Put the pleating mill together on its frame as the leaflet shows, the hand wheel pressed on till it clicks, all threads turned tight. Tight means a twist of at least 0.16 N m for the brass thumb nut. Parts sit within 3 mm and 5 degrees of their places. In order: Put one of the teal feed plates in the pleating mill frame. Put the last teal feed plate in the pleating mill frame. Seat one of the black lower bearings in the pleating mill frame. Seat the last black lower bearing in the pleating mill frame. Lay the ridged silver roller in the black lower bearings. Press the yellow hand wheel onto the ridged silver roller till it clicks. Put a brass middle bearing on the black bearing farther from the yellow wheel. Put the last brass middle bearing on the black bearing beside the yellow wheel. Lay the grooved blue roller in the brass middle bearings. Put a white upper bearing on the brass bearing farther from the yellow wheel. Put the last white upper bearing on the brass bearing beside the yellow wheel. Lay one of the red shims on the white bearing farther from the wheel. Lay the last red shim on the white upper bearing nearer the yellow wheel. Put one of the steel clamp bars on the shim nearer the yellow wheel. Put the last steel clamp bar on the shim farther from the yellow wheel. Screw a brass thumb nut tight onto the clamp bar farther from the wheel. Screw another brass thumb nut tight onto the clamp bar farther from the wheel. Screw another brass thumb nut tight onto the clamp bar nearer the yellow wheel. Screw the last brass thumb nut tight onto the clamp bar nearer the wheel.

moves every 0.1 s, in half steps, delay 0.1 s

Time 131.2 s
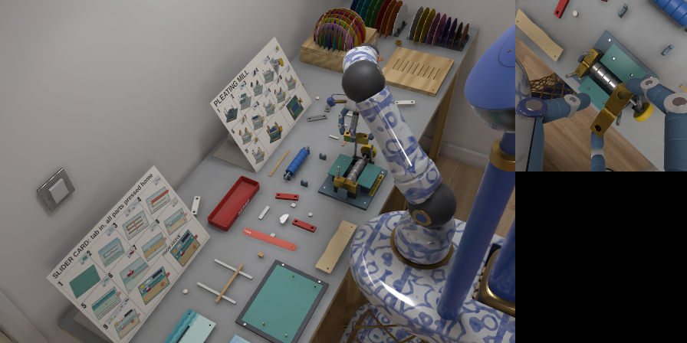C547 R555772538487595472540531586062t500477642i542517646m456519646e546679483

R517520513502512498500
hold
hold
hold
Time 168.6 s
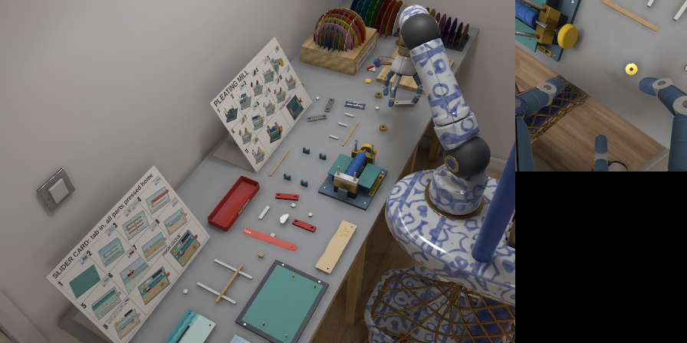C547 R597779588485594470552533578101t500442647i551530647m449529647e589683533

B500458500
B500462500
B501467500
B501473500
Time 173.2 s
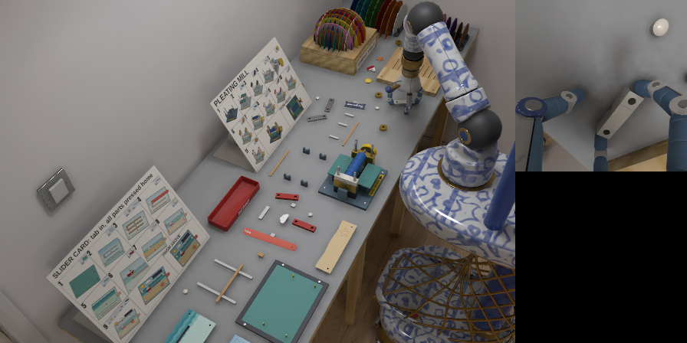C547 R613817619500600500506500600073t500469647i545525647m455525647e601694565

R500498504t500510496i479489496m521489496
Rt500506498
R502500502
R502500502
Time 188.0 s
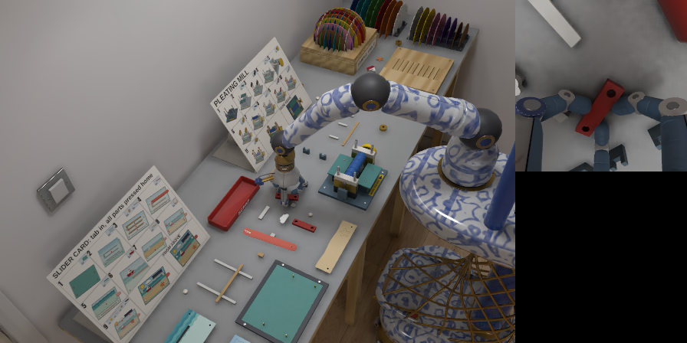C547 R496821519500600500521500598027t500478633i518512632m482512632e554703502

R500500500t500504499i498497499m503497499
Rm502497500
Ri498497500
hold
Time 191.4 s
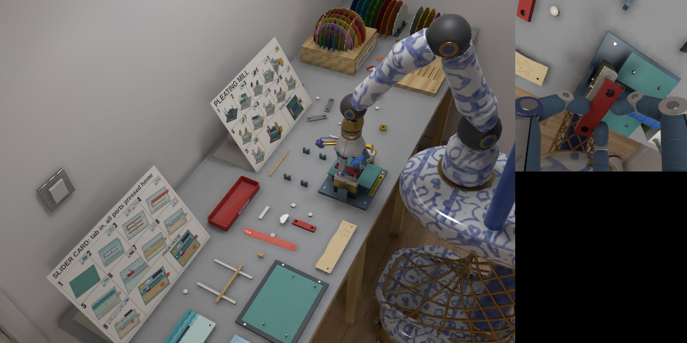C547 R545790517498600499552502585026t500478633i517510632m482510632e594665499

R500510500
R500510500
R500510500
R500510500
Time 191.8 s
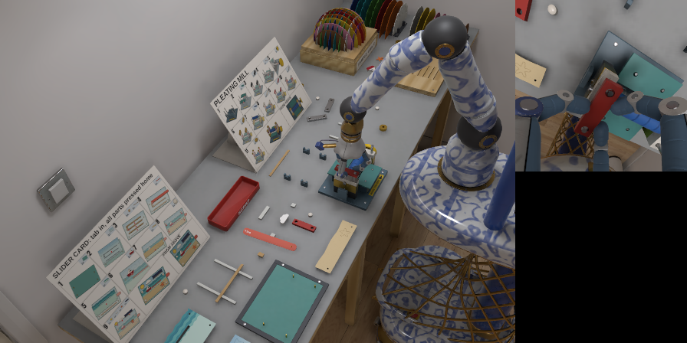C547 R545792517498600499552502585026t500478633i517510632m482510632e592666499

R500510500
R500510500
R500498500
hold
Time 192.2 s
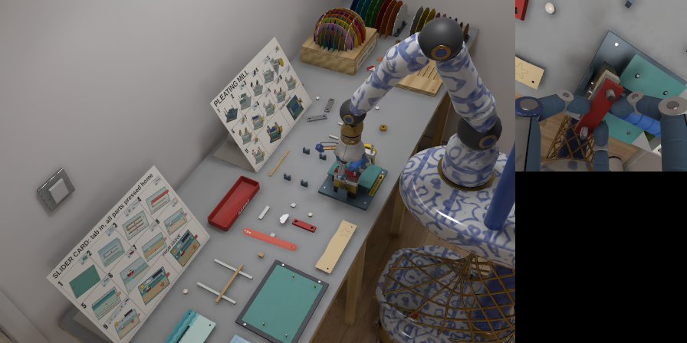C547 R545795517498600499552502585026t500478632i518510632m482510632e591667499

hold
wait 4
R502500500
R504500500
R504502502
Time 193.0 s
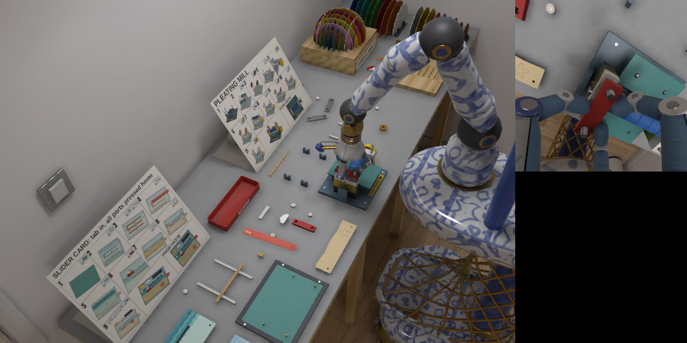C547 R545794517497600499552502585026t500478632i518510632m482510632e591666499

R502502502
R500502502
hold
R498500502
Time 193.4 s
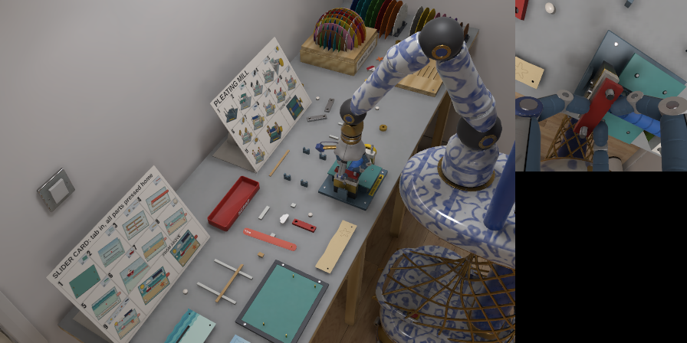C547 R545795517498600499552502585026t500478633i518510632m482510632e591666499

hold
R498500498
hold
R500500498
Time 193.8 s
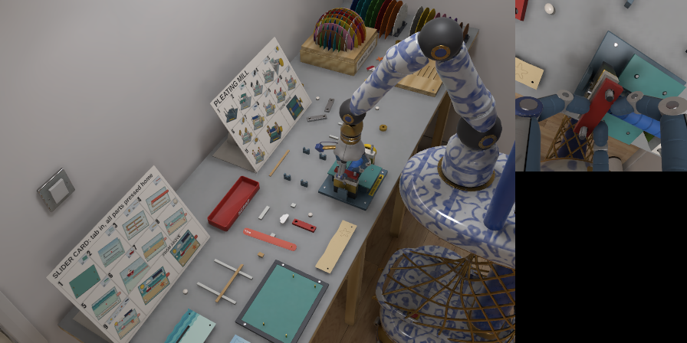C547 R545795517498600499552502585026t500478633i517510632m482510632e591666499

R502500498
R502502500
hold
hold
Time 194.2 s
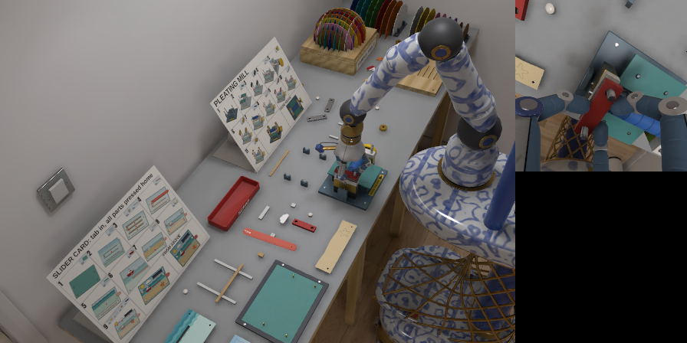C547 R545795517497600499552502585026t500478633i517510632m482510632e591666499

hold
R502502502
R502508502
R500510500
R500512500500500498500
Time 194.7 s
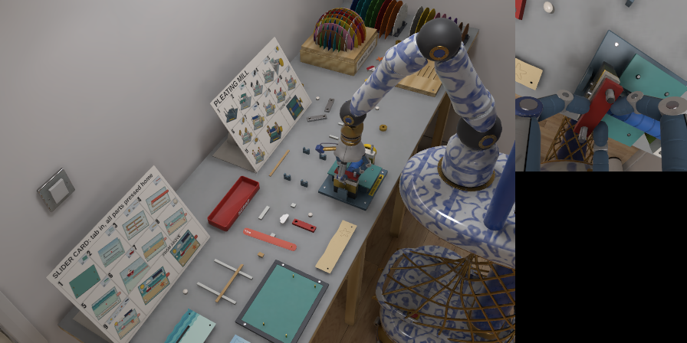C547 R545796517498600499552502585026t500478633i517510632m482510632e590667499

R502512500
R502510500498500498500
R502506500
hold
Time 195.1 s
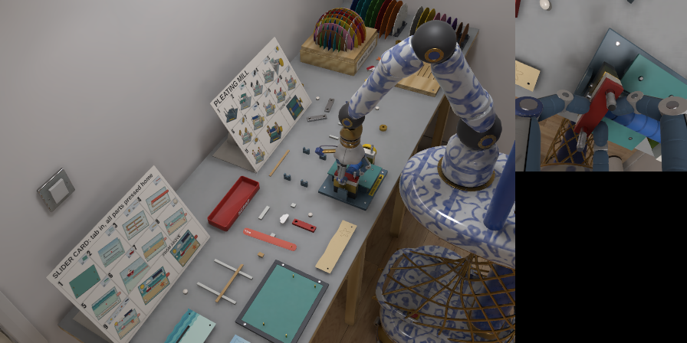C547 R545798517499600498552502585026t500478633i518510632m482510632e588668500

R502502500
hold
R500500500
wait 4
Rt500503499i500498500m500499500
Rt500501500i500499500m500499500
Rt500499500i501500500m499500500
Rt500498500i502501500m498501500
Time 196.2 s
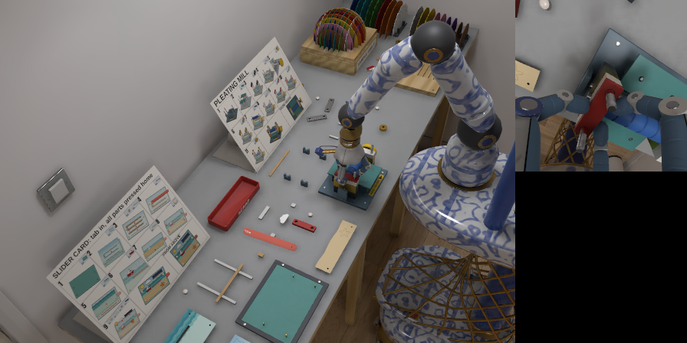C547 R545799517499600498552502585027t500477633i518510632m482510632e587668500

Rt500498500i502501500m497501500
Rt500497500i503502500m497502500
Rt500495499i506503500m495503500
Rt500496500
Rt500498500i504502501m497502501
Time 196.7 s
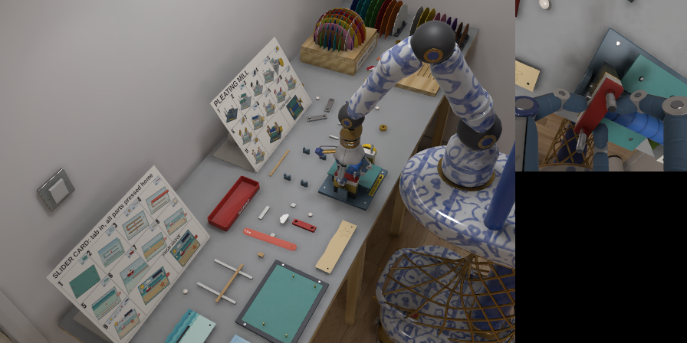C547 R545799517499600498552502585035t500473633i521512632m478512632e587668500

hold
hold
hold
R500476500
R500452500t500499500i501501500m499501500
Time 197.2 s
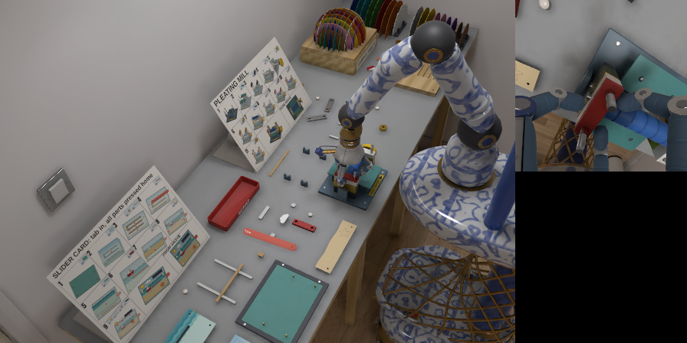C547 R545799517499600498552502585042t500471633i525514633m475514633e587668500

R500438498
R492438493
R468456476
R441482454
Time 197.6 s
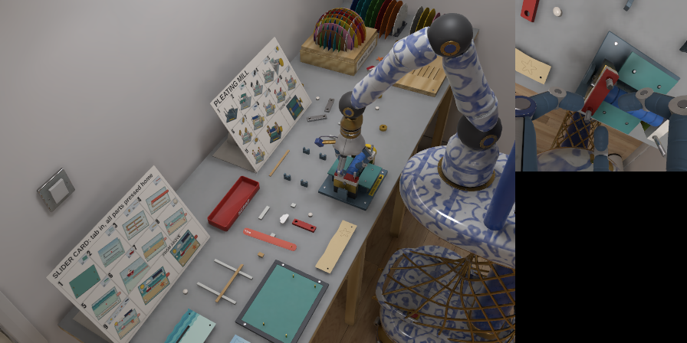C547 R544787517499600498552502585044t500470633i526515633m474515633e597664499

R422512439502498498500
R414534432
R413550430
R414560432
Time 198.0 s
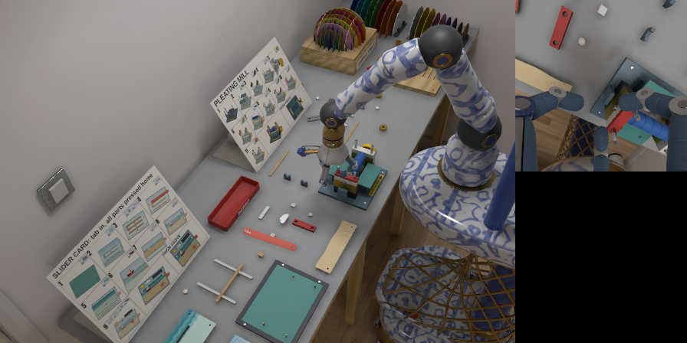C547 R529788505500600500551500586044t500470633i526515633m474515633e587669493

R422570439500498502500
R432578445
R451574461500498502500
R472562476
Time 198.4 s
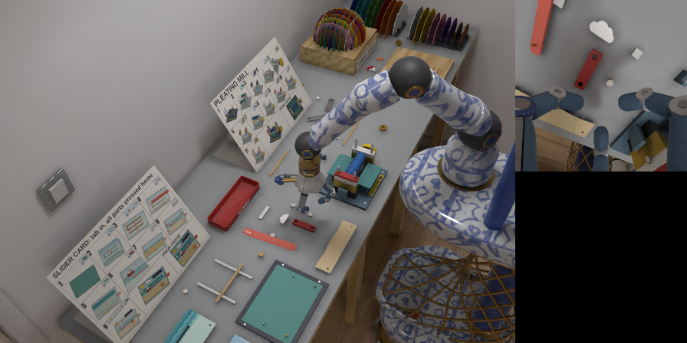C547 R512802492501600500551500586044t500470633i526515633m474515633e571683485

R489536489
hold
R500502502
hold
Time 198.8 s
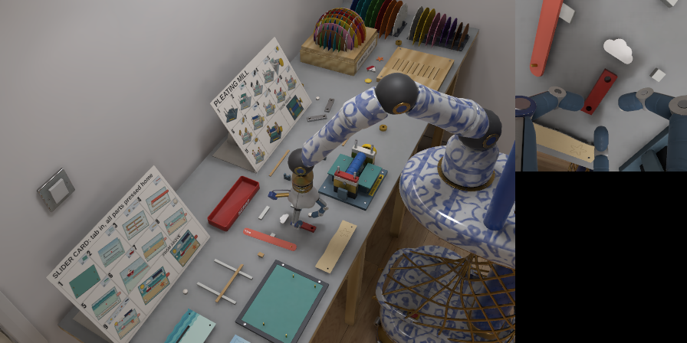C547 R509811488500600500550500587044t500470633i526515633m474515633e565690483

hold
R500498500
hold
R500498500
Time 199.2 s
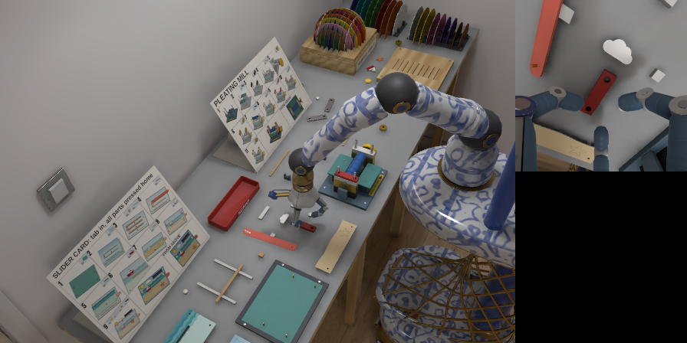C547 R508811488500600500550500587044t500470633i526515633m474515633e565690483

hold
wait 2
R500514500500502500500
R502530498
R500538498
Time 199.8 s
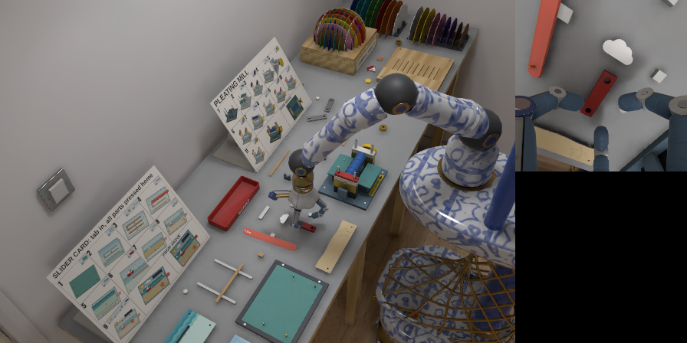C547 R508813488500600500551500586044t500470633i526515633m474515633e565690483

R500538500
R500530500
R502520500
R502510500
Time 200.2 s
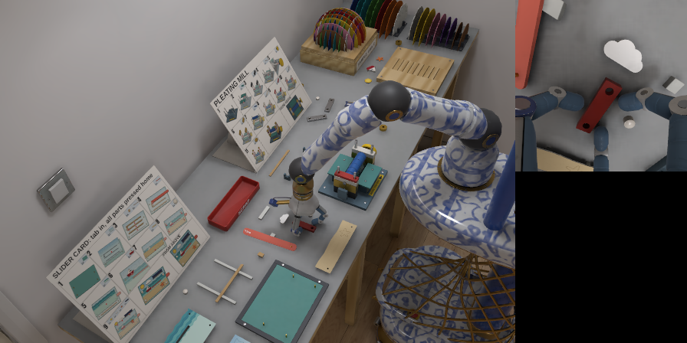C547 R508820488500600500551500586044t500470633i526515633m474515633e562695482

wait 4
R500500500
hold
R500502500
Rt500507500i495497500m505497500
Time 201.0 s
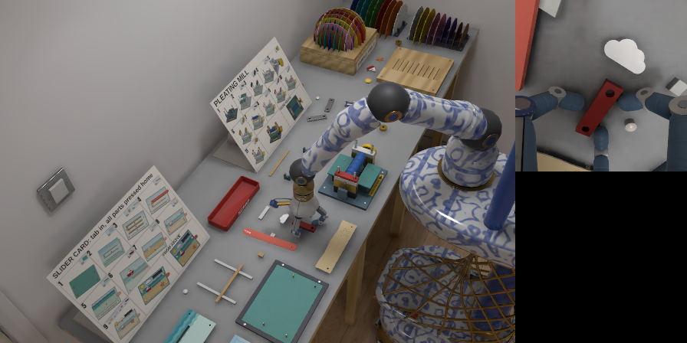C547 R509821488500600500551500586044t500470633i526515633m474515633e561696483

R500502500t500513500i490494500m510494500
Rt500512500i490494500m510494500
R500502500t500499499i499499499m501499499
Rt500499497i499498497m501498497
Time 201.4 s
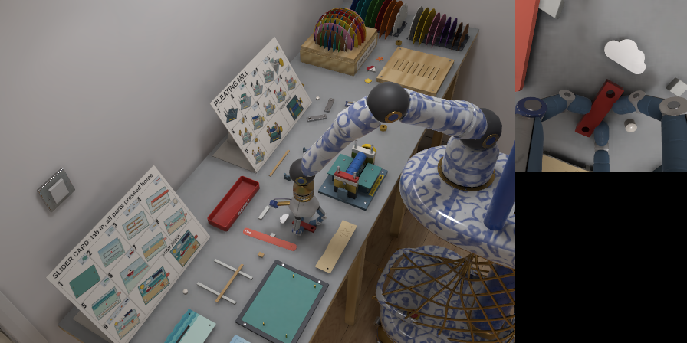C547 R508821488500600500551500586027t500479634i518512633m482511633e561696483

Rt500500497i499498497m501498497
Rt500503499i497498499m503498499
Ri498498500m502498500
hold
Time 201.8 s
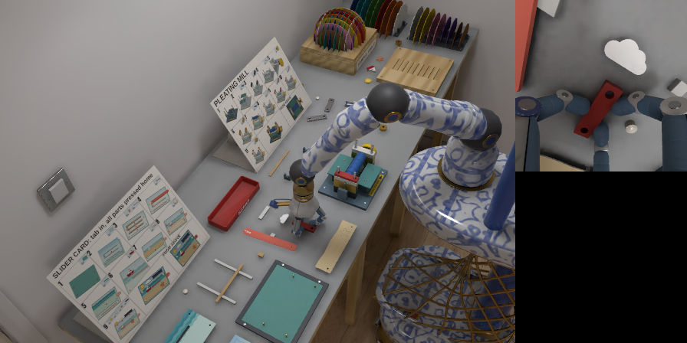C547 R508821488500600500551500586026t500478631i518511631m483511631e561696483

Rt500504499m502497499
Ri499497499
R500496500
R500492500i497498498m503498498
R500482500
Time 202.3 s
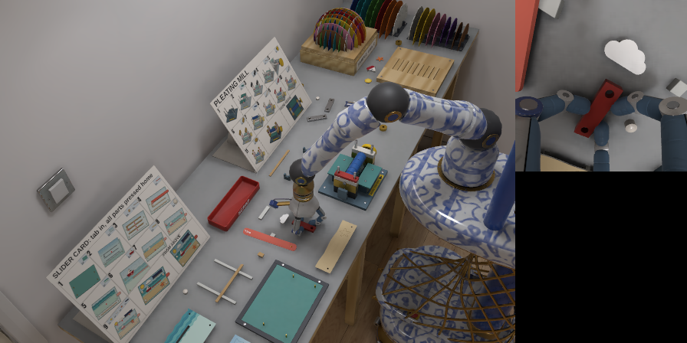C547 R508821488500600500551500586026t500478632i518510632m483511632e561696483

R502472500
R506448504
R511416513
R524400528
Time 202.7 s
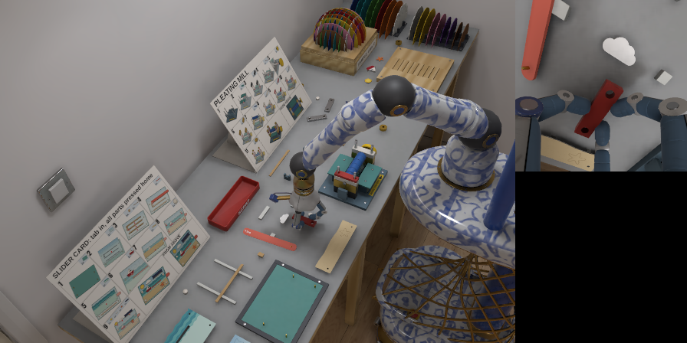C547 R509814488500600500551500586025t500478632i516511631m484511631e564692483

R541402545502502498500
R556414562
R567430573i499497499m501497499
R575446581
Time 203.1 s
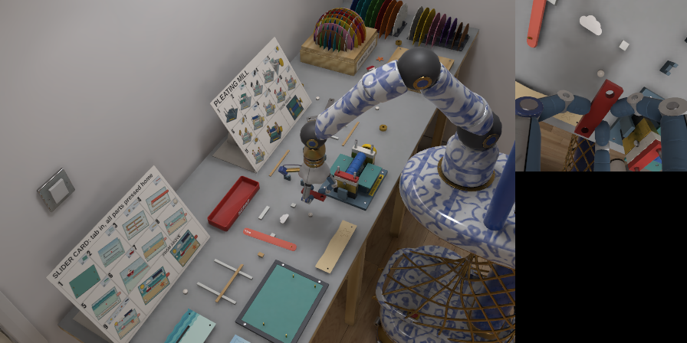C547 R519792499499600500552500586024t500478632i516511631m484511631e577677487

R579458583
R580468588500502498500
R582478590
R584486592
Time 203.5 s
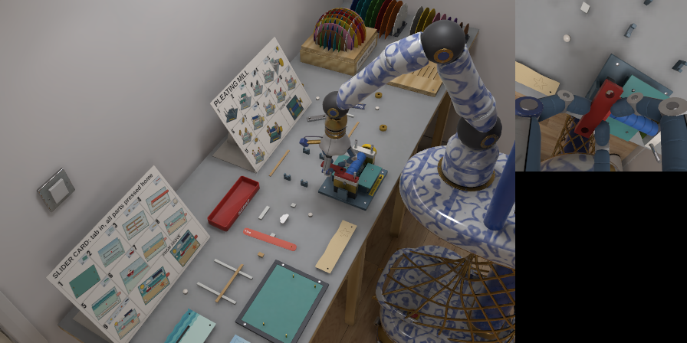C547 R536784517499600500552500585024t500478632i516511631m484511631e591666496

R584492590
R582498590
R580506590
R567514575
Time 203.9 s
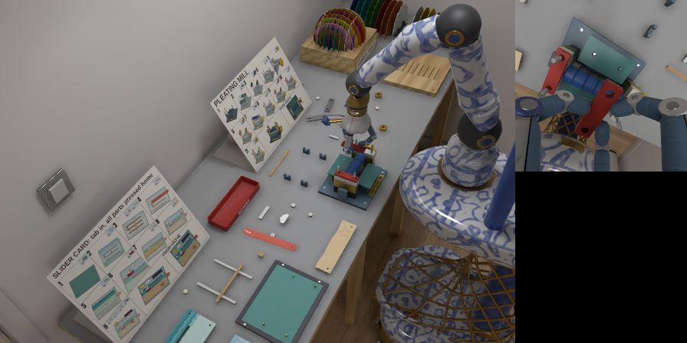C547 R554783536499600500552500585024t500478632i516511631m484511631e601662504

R547522549
R526520526
R509510511
Rt500504498i500497500m500496500
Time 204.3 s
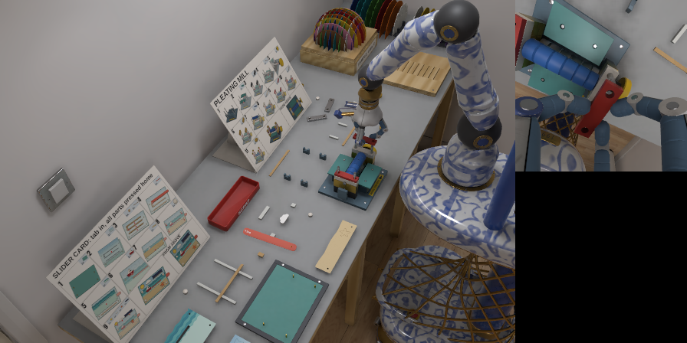C547 R563787546500600500552500585024t500478632i516511631m484511631e602662509

R500500500
hold
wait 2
R500502500
hold
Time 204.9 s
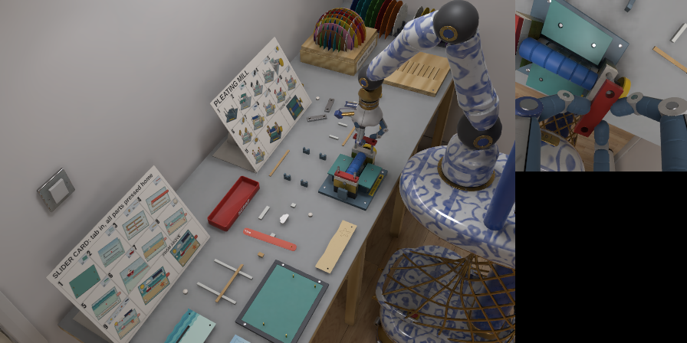C547 R563787546500600501552499585025t500478632i516511632m483510632e601662509

hold
hold
R500502502
R498504504500500498500
R498508506
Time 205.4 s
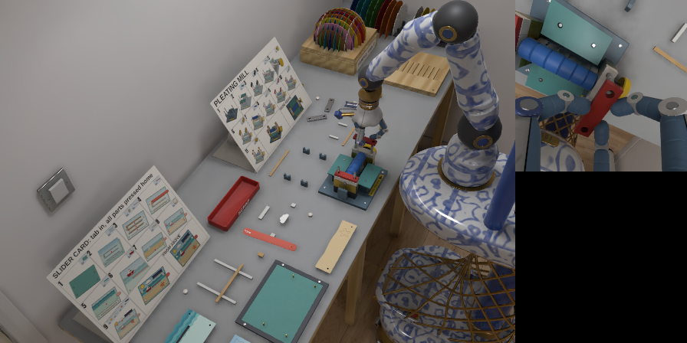C547 R563787546500600501552499585025t500478632i516511632m483510632e601662509

R500510504500498498500
R500510502
R500510502
R500510502
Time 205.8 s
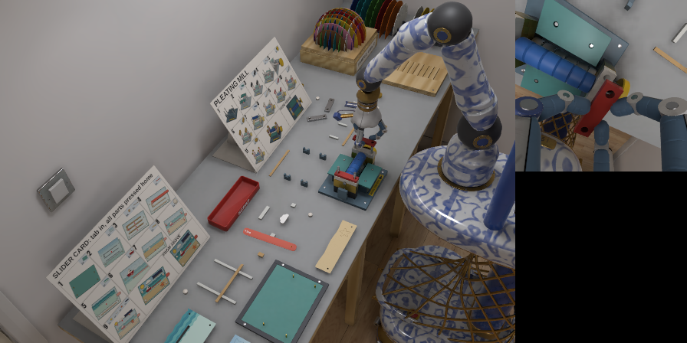C547 R562789547501600501552499586025t500478632i516511632m483510632e598664510

R500510500
R500510500
R500510500
R500510500
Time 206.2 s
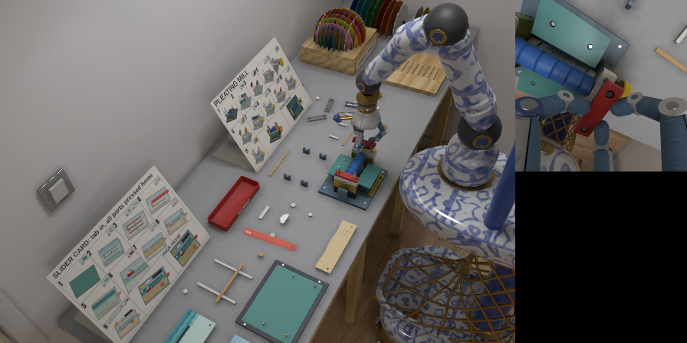C547 R562792547501600501552499586025t500478632i516511632m483510632e596664510

R500510500
R500510500
R502510500
R502510500
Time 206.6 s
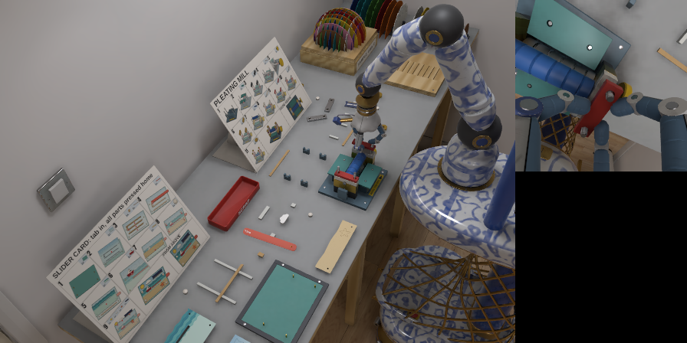C547 R562794547501600501552499586025t500478632i516511632m483510632e594665511

R500498500
hold
hold
hold
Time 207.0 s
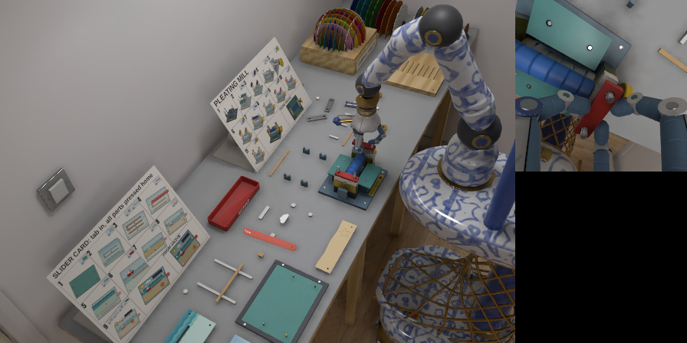C547 R562794547501600501552499586024t500478632i516511632m483510632e594665511

hold
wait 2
R502500498
R504502498
hold
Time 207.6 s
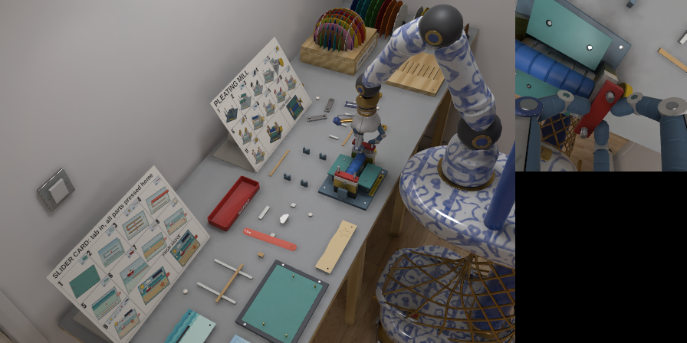C547 R562794547501600501552499586024t500478632i516511632m484510632e594665511

R500502504
hold
R498500504
R498500502
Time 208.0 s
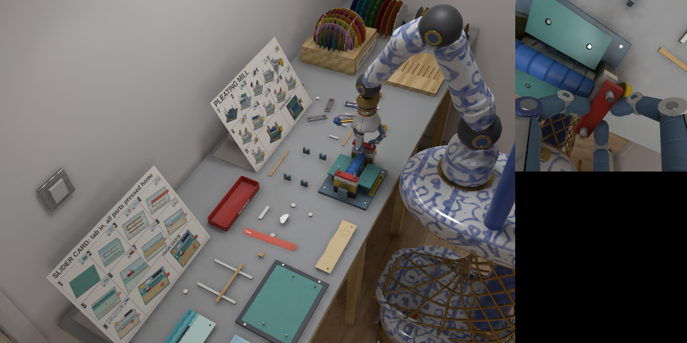C547 R562794547501600501552499586024t500478632i516510632m484510632e594666511

R498500500
hold
R498500498
R498502496
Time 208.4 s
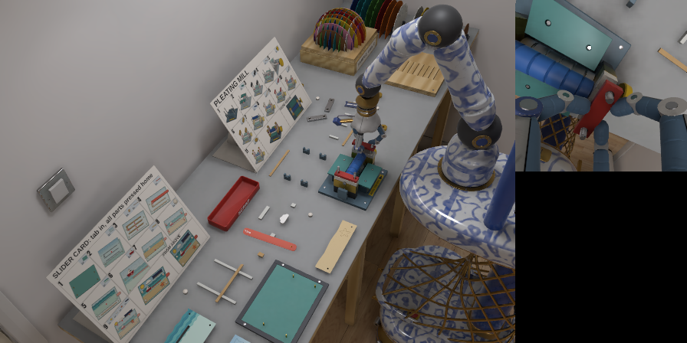C547 R562794547501600501552499586024t500478632i516510632m483510632e593666511

R500502498
hold
R502500502
hold
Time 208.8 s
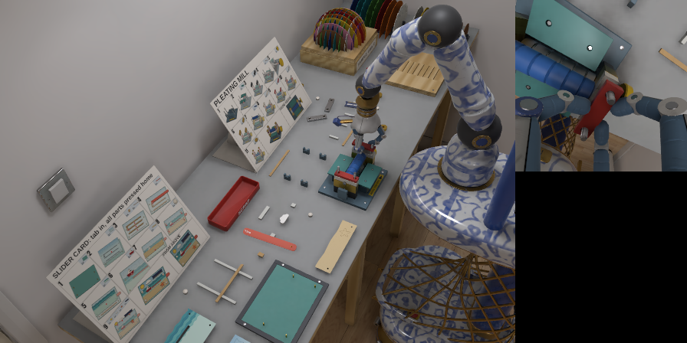C547 R562795547501600501552499586024t500478632i516511632m484510632e593666511

hold
hold
R500502500
R500506500498500500500
R500508500498500502500
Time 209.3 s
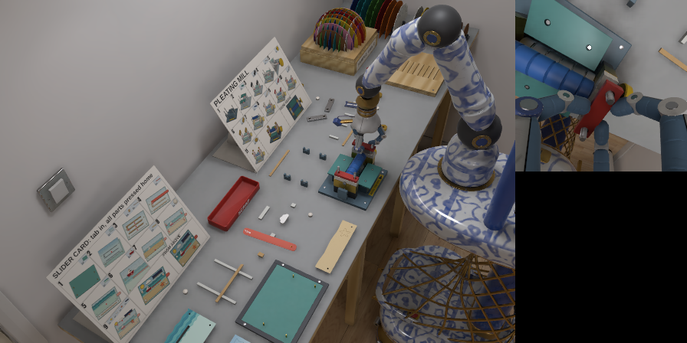C547 R562795547501600501552499586024t500478632i516511632m484510632e593666512

R500508500498500502500
R500508500498500502500
R500510500496500502500
R500510500496500502500
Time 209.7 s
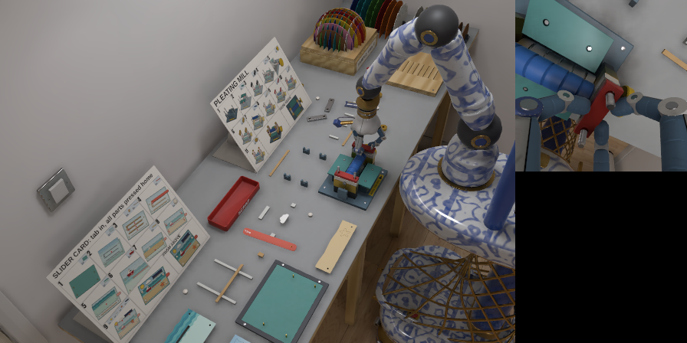C547 R562797547500600499552501586024t500478632i516511632m484510632e592667513

R500508500498500502500
R500506500498500502500
hold
hold
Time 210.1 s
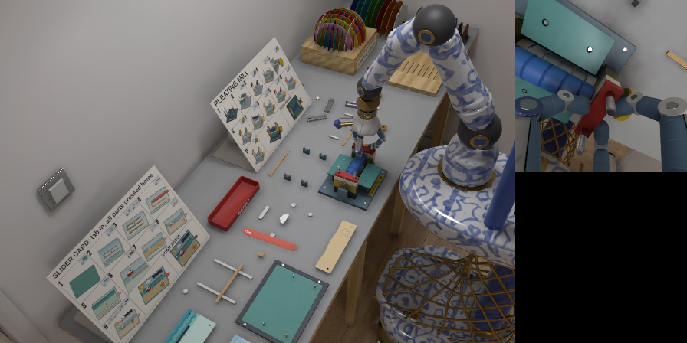C547 R562799547499600497552503586024t500478632i516510631m484510632e591667515

Ri501497500m501497499
Rt500502499i500499500m500499499
Rt500499500i500501500m499500500
Ri501501500
